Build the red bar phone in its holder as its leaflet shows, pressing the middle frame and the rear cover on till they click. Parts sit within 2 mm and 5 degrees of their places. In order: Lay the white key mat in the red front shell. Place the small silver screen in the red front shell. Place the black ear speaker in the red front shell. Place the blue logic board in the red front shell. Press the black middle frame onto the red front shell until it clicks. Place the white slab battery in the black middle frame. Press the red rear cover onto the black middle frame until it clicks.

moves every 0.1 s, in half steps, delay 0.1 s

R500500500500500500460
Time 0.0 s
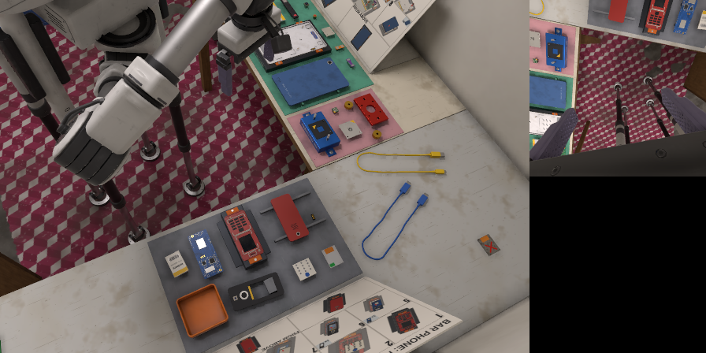C562 R499649379500600499434500424110e441635326

R505502491500502500460
R511508475500504500460e480496501
R523516451500506500500e464488506
R533522431500508500500e463492503
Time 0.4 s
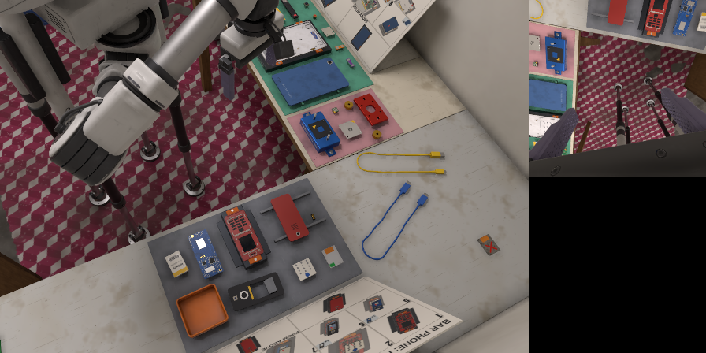C562 R502651374500600499433499426094e438634326

R542528417500510500460e466492502
R544534409500512500473e480502499
R546536407498512499500e494518492
R546540407500512497500e508528488
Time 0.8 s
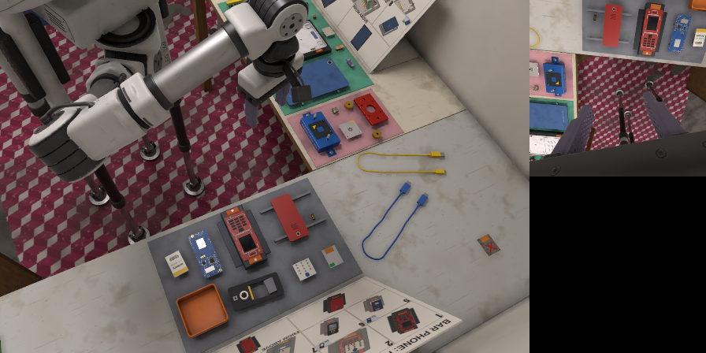C562 R510657357499600500427499432053e434635326

R547544409500512497500
R545548412498512499500e511522491
R543552413498512499500e506502500
R542556415498512499500e508502499
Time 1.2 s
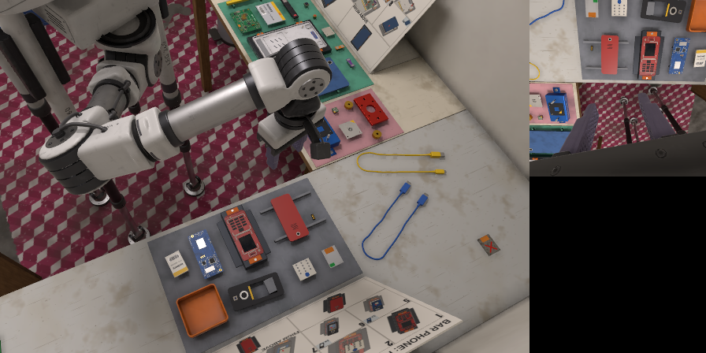C562 R520667339500600500422500438053e436639324

R541560416498514499500
R541566422500512500500
R540572426500512500500
R536578431498512499500
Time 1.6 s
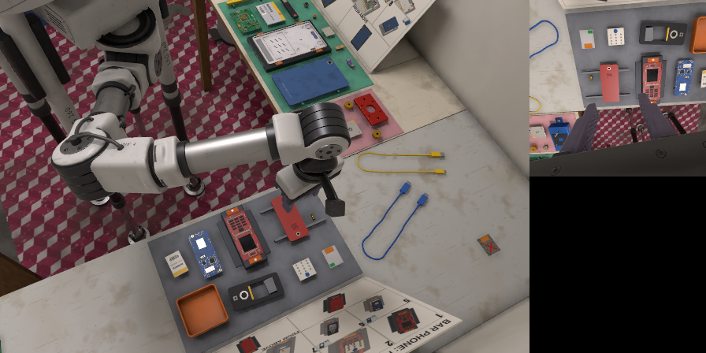C562 R528680322499600500416500445053e441644322

R531586440498512499500
R529592445498512499500
R525596456498512499500
R520600464498512499500
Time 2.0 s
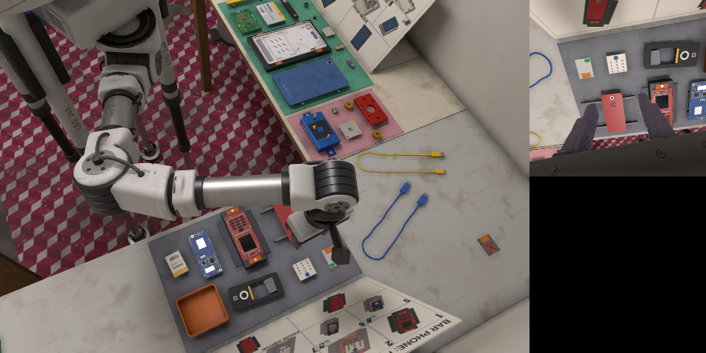C562 R533698310499600500412499453053e445653320

R514594478500510500500
R509584487501506498500
R505564494
R501546496
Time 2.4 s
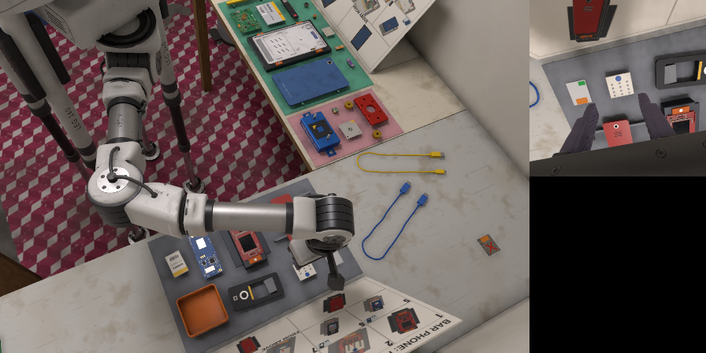C562 R535715307500600501410500457053e446662319

R500524500
R500510500
hold
R500500500
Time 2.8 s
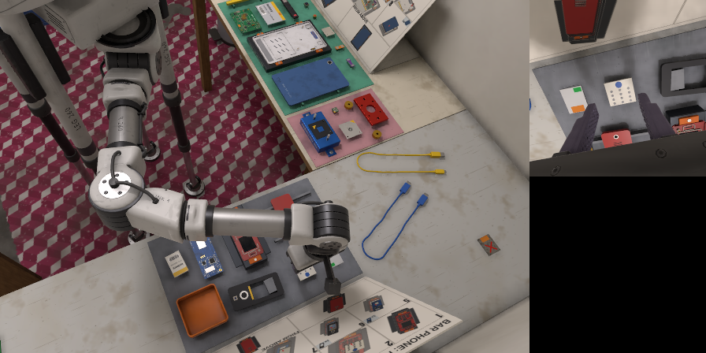C562 R535719307500600500410500457053e446663318

hold
R498506499
R495514496500500500497
R494528495500500500507
R495536496500500500490
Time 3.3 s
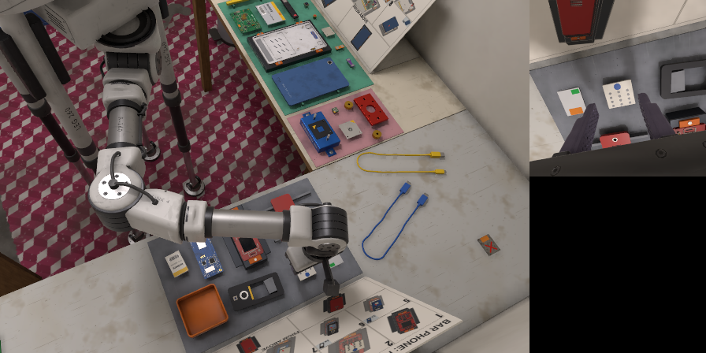C562 R535721306500600500410500457053e445665318

R498536499
R500528500499500502496
R500516500
hold
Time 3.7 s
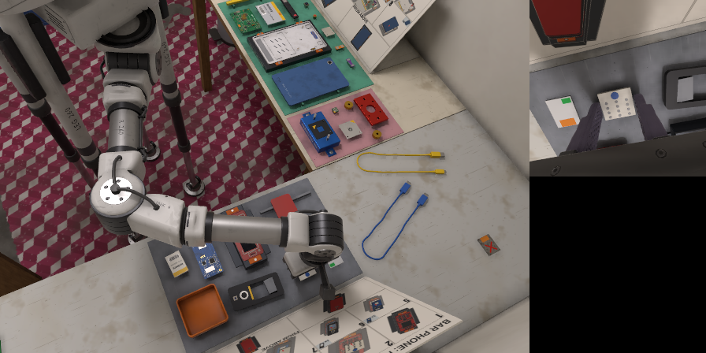C562 R534727306499600500410499457043e445667318

hold
R500500500501500498497
hold
hold
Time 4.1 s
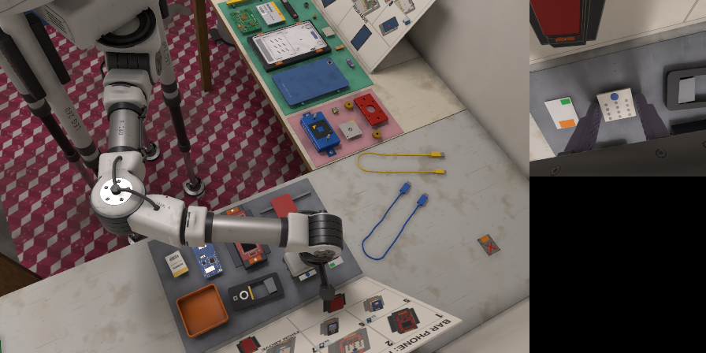C562 R534727306500600500410500457046e445668318

R502500501500500500490
R500500500499500502496
hold
R500500500
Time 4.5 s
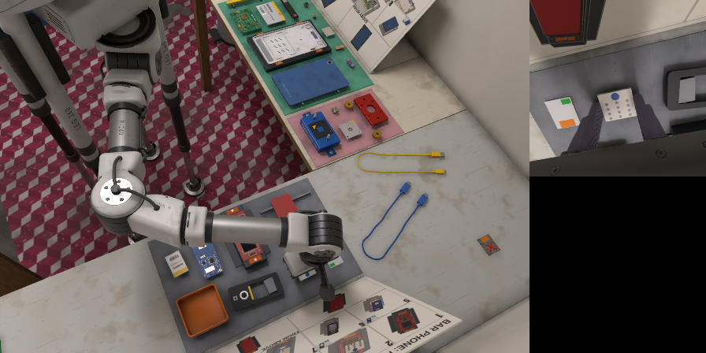C562 R534727306499600500410499457041e445667318

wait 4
R499484502
R495468503
R477452514
R457448529
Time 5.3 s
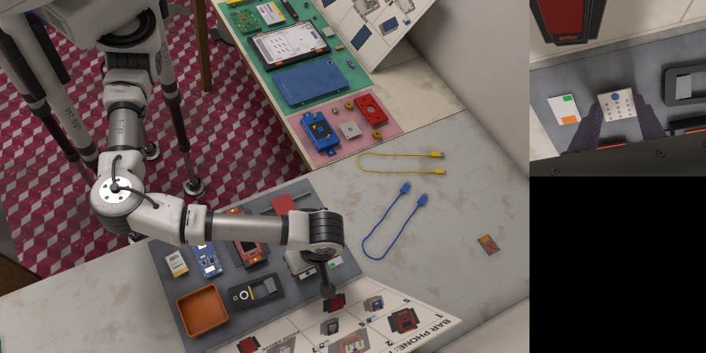C562 R534723306500600500410500457041e443664318

R437460543
R423480552
R413494557
R412498559503502500500
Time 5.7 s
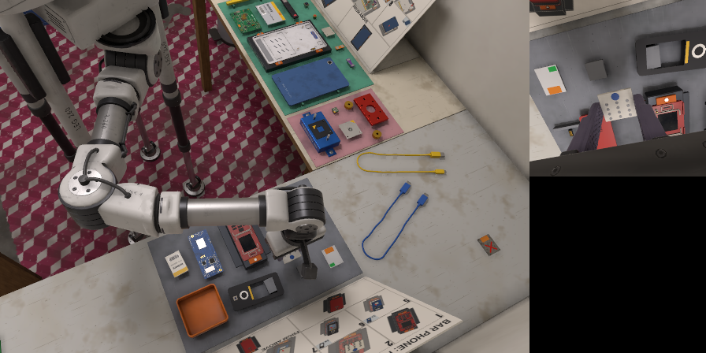C562 R520717315500600499410499457041e428661318

R415500559
R418502556
R428502549
R442504540
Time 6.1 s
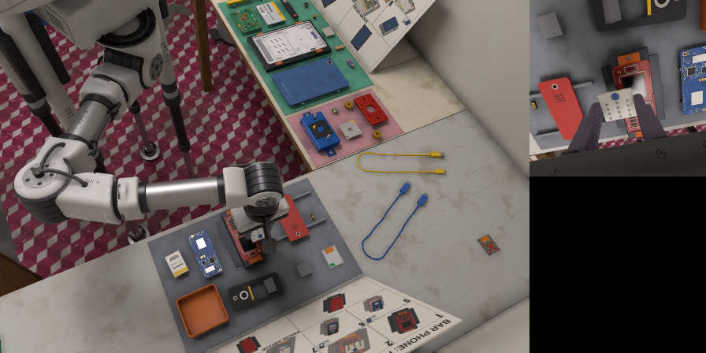C562 R503716327500600500409500458041e411660322

R465512525
R484518513
R495514503
R499506502
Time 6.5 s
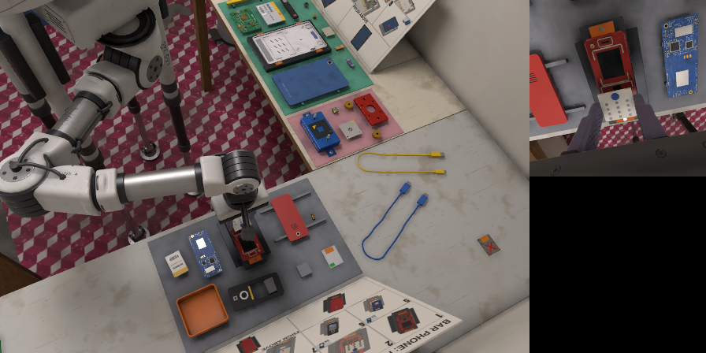C562 R497719331500600500409500458041e407662323

hold
R500500500
hold
R498504499
R498508499
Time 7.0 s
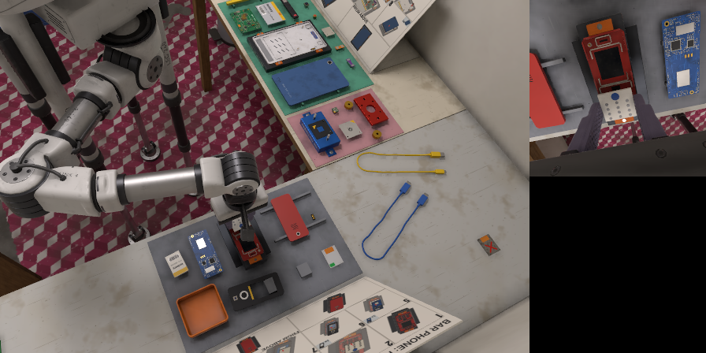C562 R496719331500600500409500458041e407662323

R500514500
R500516500
R500516500
R500514500
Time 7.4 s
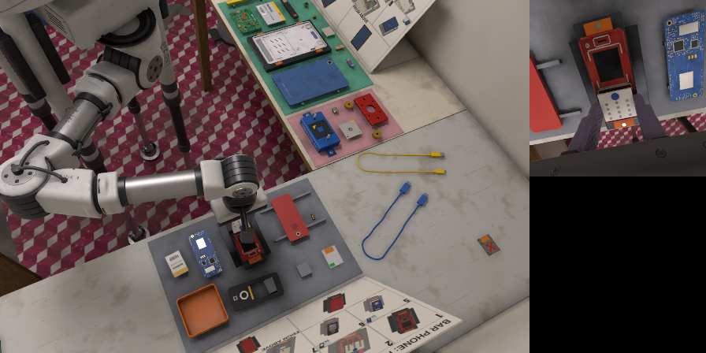C562 R496723331500600500409500458041e406663323

R500512500
R500510500
hold
hold
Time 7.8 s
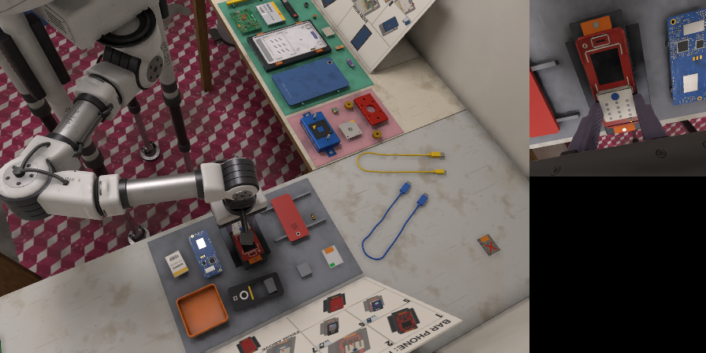C562 R496724331500600500409500458041e406664323

hold
R500500500500500500508
hold
hold
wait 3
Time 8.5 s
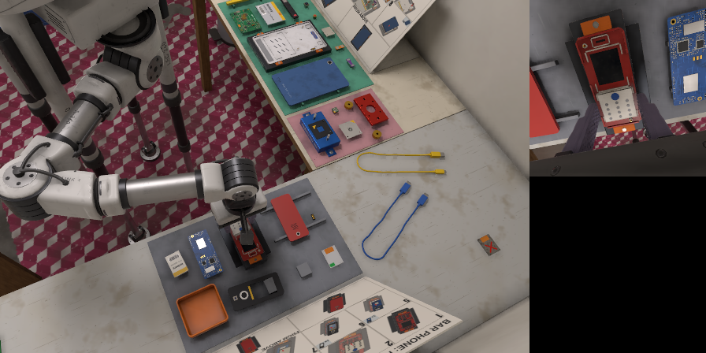C562 R496724331500600500409500458049e406664323

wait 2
R502486501
R507472498
R535468488
R565476480
R587488472
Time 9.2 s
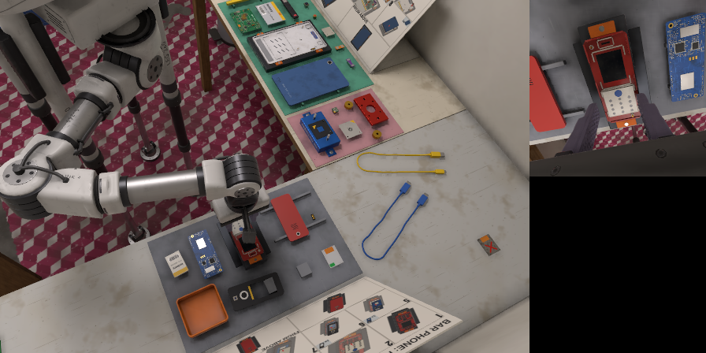C562 R501719330500600500409500458049e413661321

R594496470
R597500470
R598502469
R600502467
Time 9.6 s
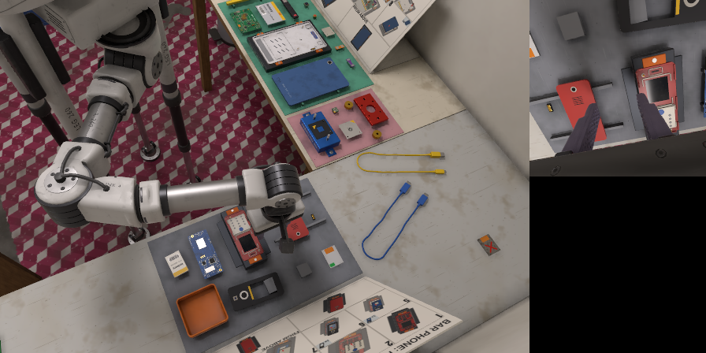C562 R520718324500600501409500458049e433661318

R600502467
R597502470
R593502472498502499500
R580506474
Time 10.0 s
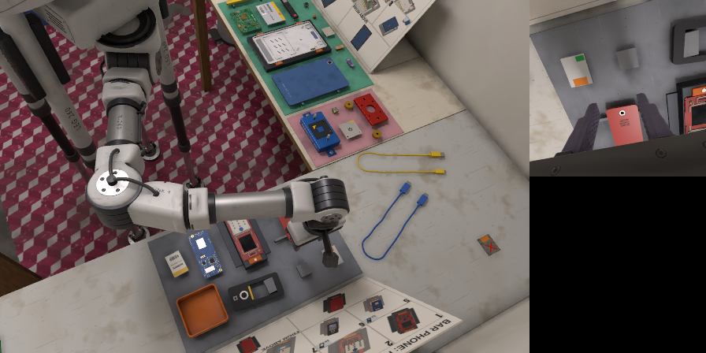C562 R540718318499600501409500458049e453662320

R564512478
R539518486
R519522493
R505516497
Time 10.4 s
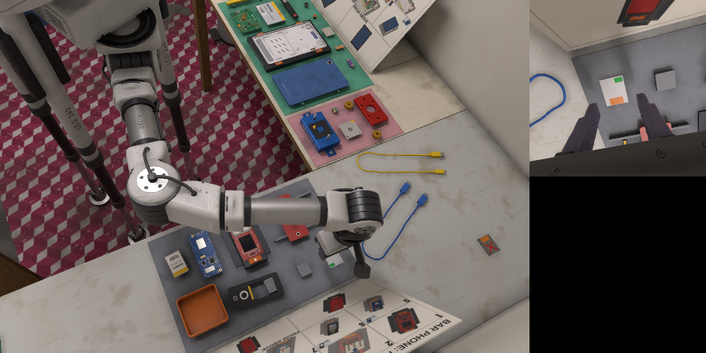C562 R551721314500600501409500458049e462664322

hold
hold
hold
R500510500
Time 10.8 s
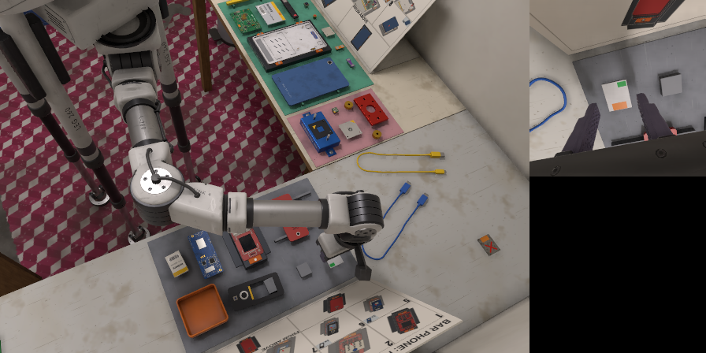C562 R552722314500600500409500458049e462665322

R502518501500500500494
R502528501
R500528500500500500491
R499524502
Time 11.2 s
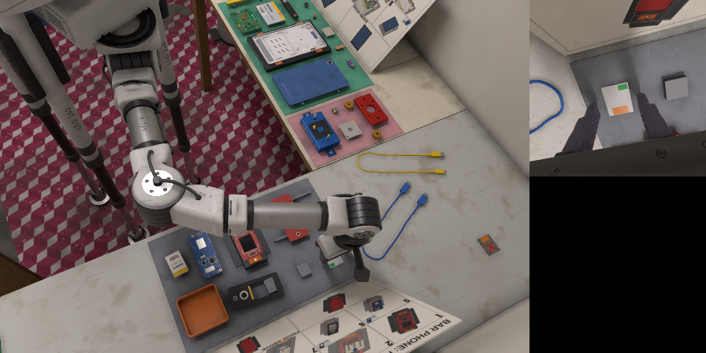C562 R552727314500600500409500458040e462667322

R499516502
R500510500
hold
hold
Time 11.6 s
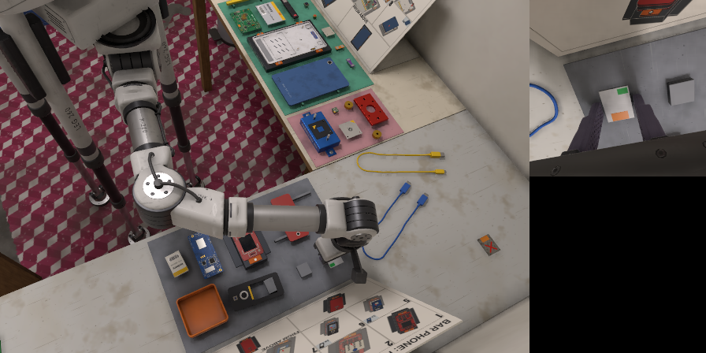C562 R552730314500600500409500459040e462668321

R500498500500500500496
hold
R500500500500500500493
hold
hold
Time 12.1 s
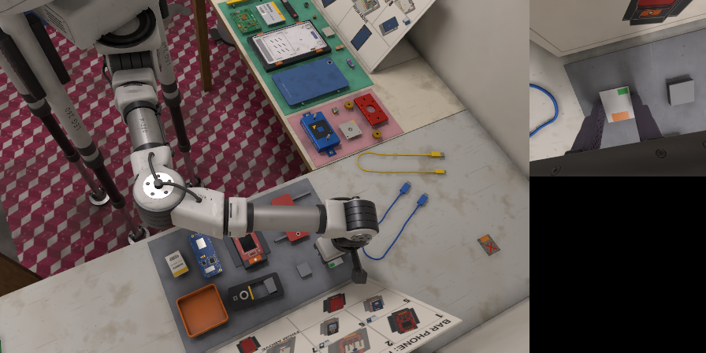C562 R552729314500600500409500459035e462668321

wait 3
R500482500
R494462500
R472444502
R444444507
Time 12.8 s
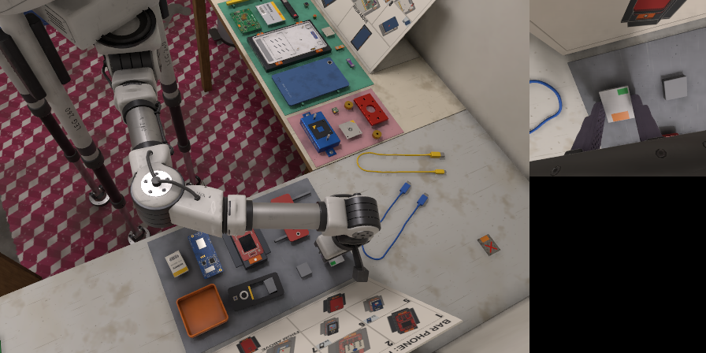C562 R550723315500600500409500458035e460665321

R414460511
R396482513
R386496515
R385500517502498501500e389504497
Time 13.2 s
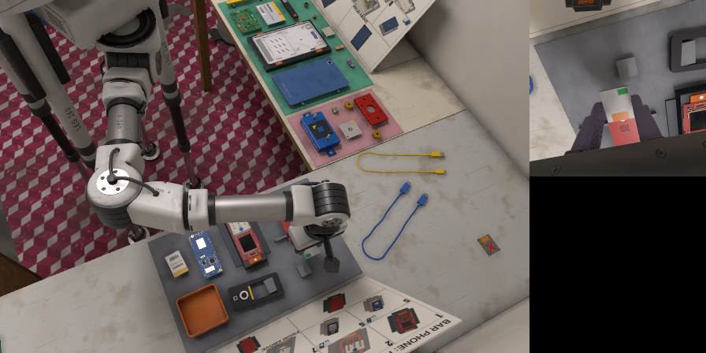C562 R530718317500600500409500459035e440661318

R386500515
R391502517
R403504514
R419508512
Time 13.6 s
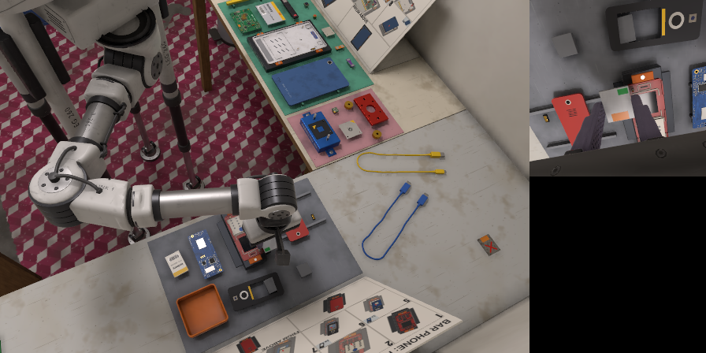C562 R508718320500600500409500458035e418661320

R449516507
R476522503
R493518502
hold
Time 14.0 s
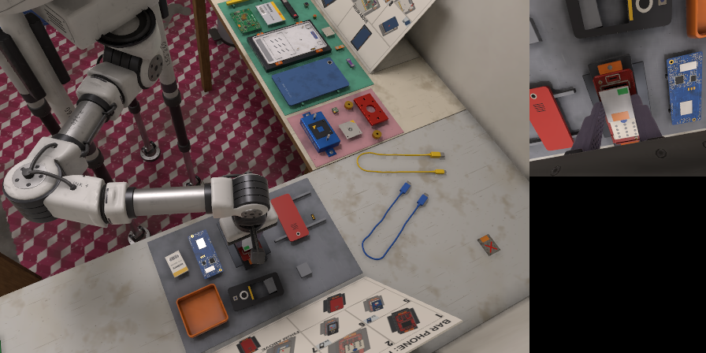C562 R501721321500600500409500458035e411663321

hold
hold
R501504498500498500500
R500508497
R500510497
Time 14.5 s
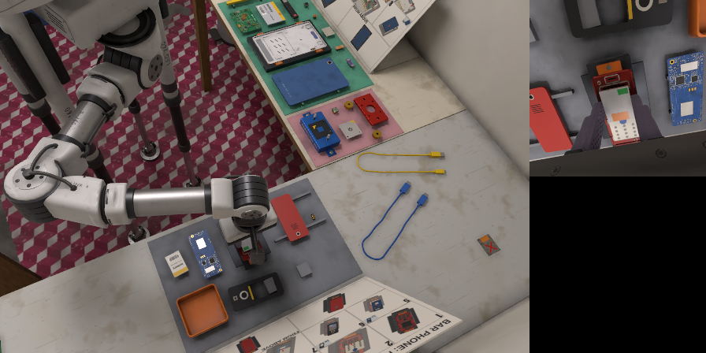C562 R501722321500600500410500457035e411664321

R500510500
R500510500
R500508500
R500504500
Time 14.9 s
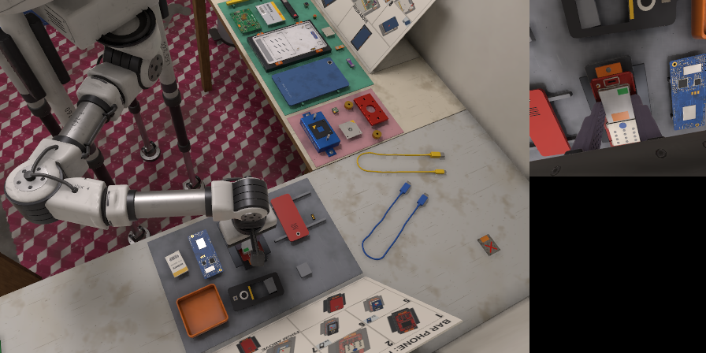C562 R501724320500600500410500457035e411664321

hold
hold
R500502500500500500508
hold
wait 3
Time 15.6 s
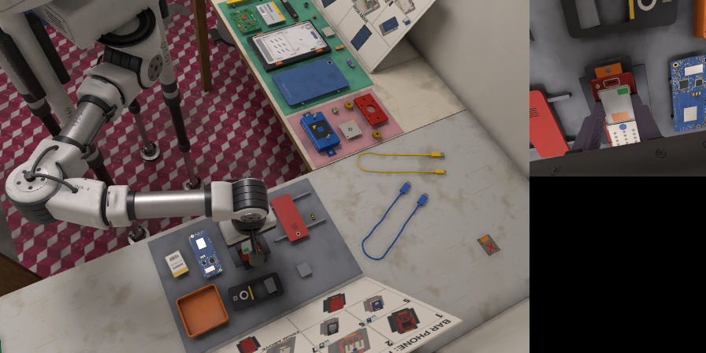C562 R501724320500600500410500457043e411665321

hold
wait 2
R503482503
R513466506500502500500
R544466519500506500500
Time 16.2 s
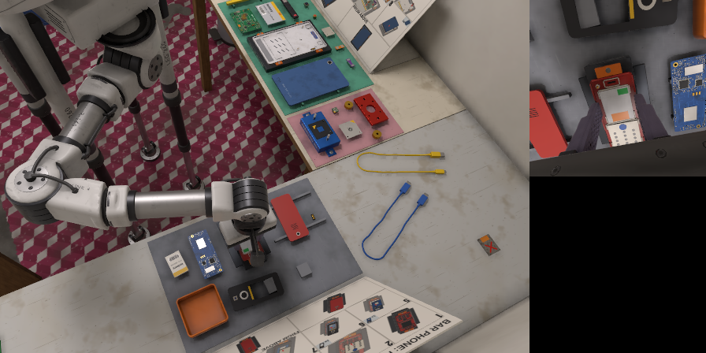C562 R502722321500600500410500457043e412663321

R576480534500508500500
R598492542500508500500
R605498546500510500478
R604500548500510500500
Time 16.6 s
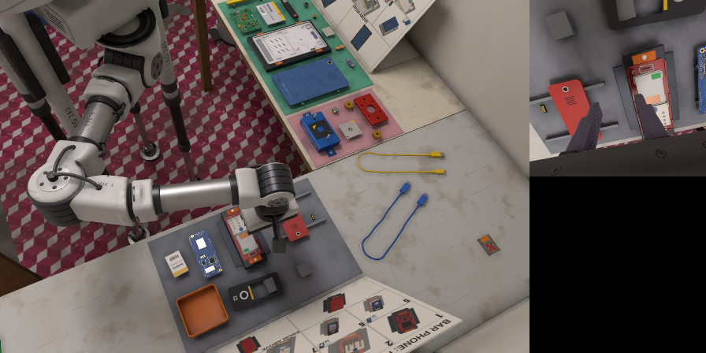C562 R517718328500600500408500462043e431661318

R601502548500510500500
R591504542498508499500
R576510534498506499500
R548518521498506499500
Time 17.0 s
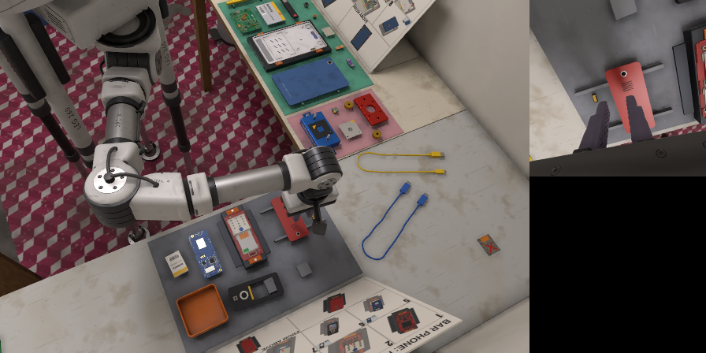C562 R537719337499600500405499468021e451660320

R525522511
R507516504
hold
hold
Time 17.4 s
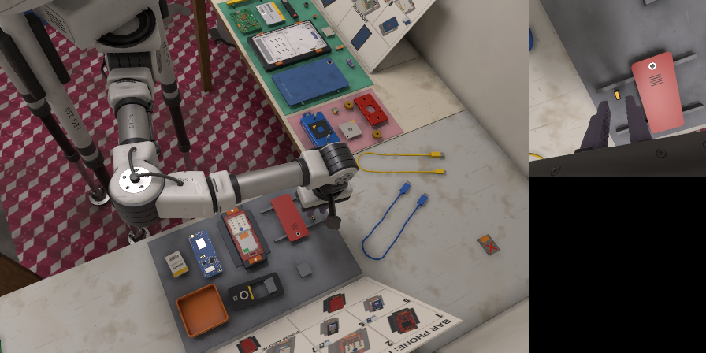C562 R542722339500600500405500470021e454662320

hold
R500510500500498500500
R500520500500494500493
R500528500
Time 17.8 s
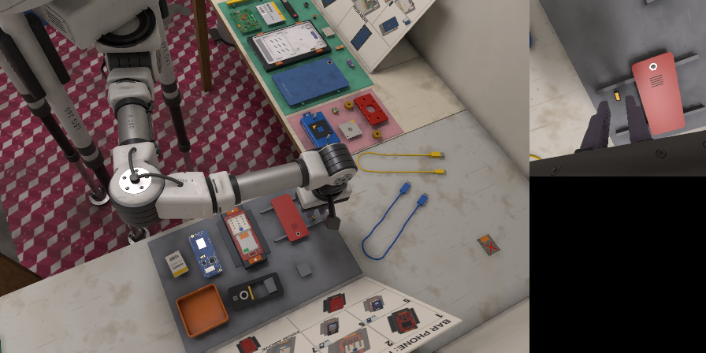C562 R542724339500600500405500469021e454663320

R501528498500496500490
R500524500
R500516500
R500508500
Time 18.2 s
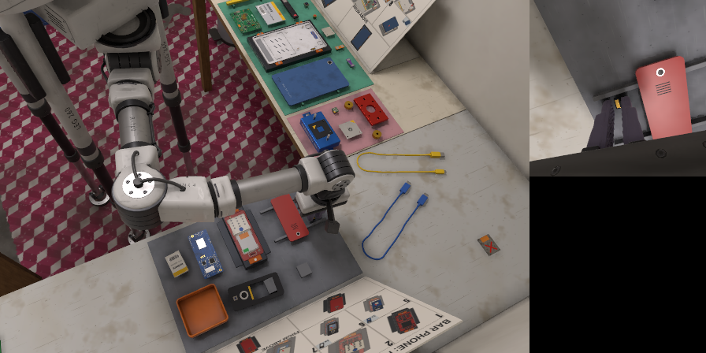C562 R542729339500600500406500467011e454665320

hold
R500500500
R500500500500500500497
R500500500500500500506
R500500500500500500490
hold
R500500500500500500504
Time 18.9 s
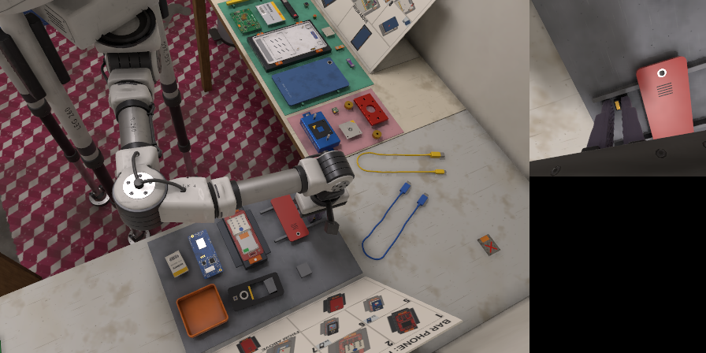C562 R542730339500600500406500467007e454665320

hold
hold
hold
hold
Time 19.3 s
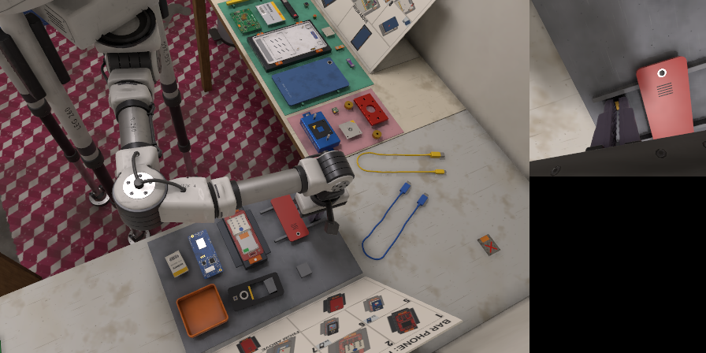C562 R542730339500600500406500467006e454665320

R500500500500500500507
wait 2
R500482500
R497464497500504500500
R481448486500530500500
R460446473500560500500
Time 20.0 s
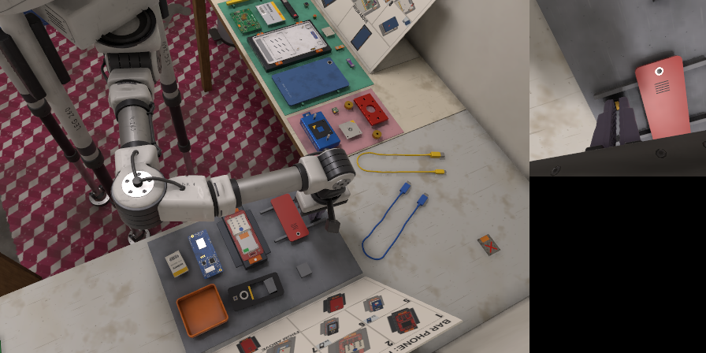C562 R542725339500600500405500470006e453662320

R439460458500580500500
R421480448502586501500e413490494
R412494443502588501500e408496497
R411500441502590501500e408492502
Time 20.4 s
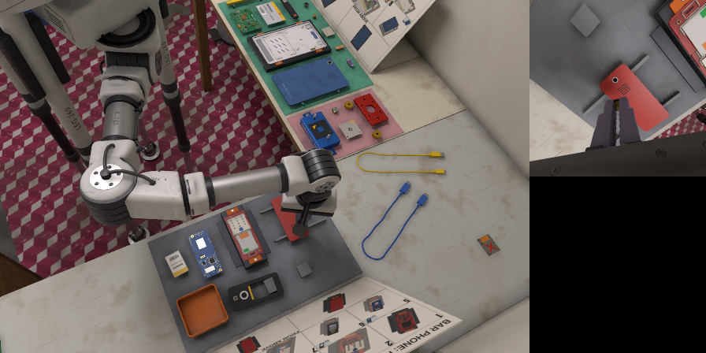C562 R528718330500600500403500525006e436658318

R413502441499588502500
R416502444499584502500
R428502451500574500500
R442508460502560501500
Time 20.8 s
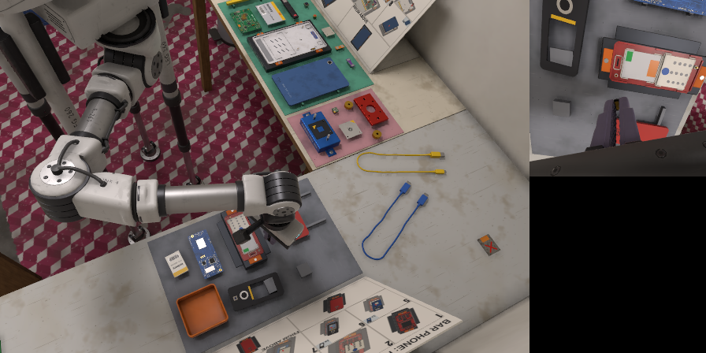C562 R511718318500600499435500576006e419656320

R466516476502540501500
R485522490499522502500
R496516499499510502500
R500506500
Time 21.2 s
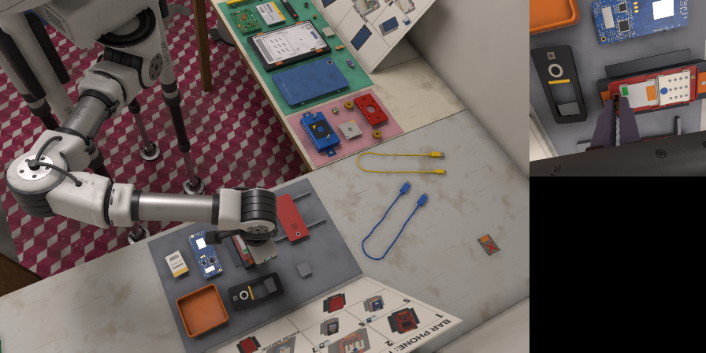C562 R504721314499600500457500590006e415657321

hold
hold
R501504498
R501508498
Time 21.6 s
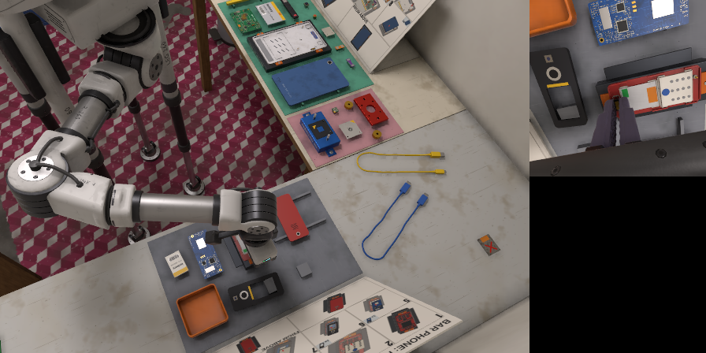C562 R505722313499600500457500590006e415657321

R503510500
R502510501
hold
hold
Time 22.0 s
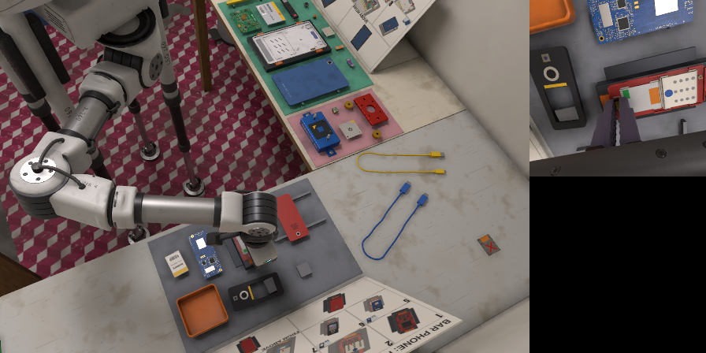C562 R505724314499600500457500590006e416658321

hold
R498500499501500498515
R498500499501500498506
hold
hold
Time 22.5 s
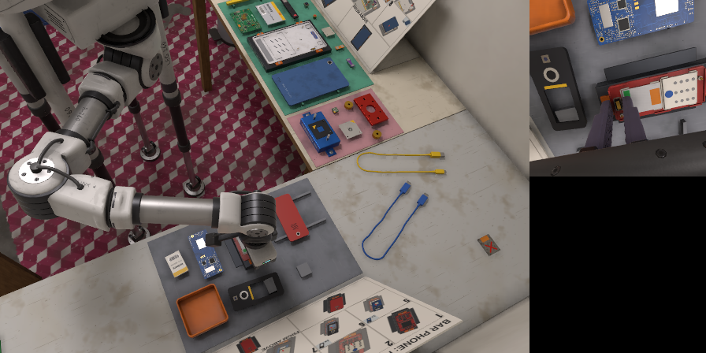C562 R505724313500600500457500590021e415658321

hold
hold
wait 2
R500488500500494500500
R497476500498484499540
